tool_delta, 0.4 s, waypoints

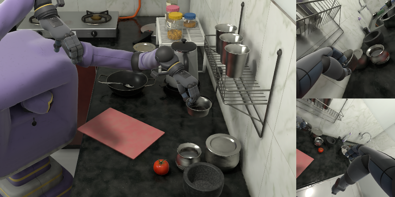R -247 468 994, 0 100 0, 72 0 -69, 83, tips 17 -11 104, 26 92 107, 7 92 107. L 156 722 1117, 23 94 -24, -66 33 68, 0, tips 17 -32 105, 26 -46 106, 7 -47 106. Camera 896, 0 53 84, 100 0 0

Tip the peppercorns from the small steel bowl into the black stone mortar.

R500500500500500500500 L557446491500507525501t503473487i500518488m500510494
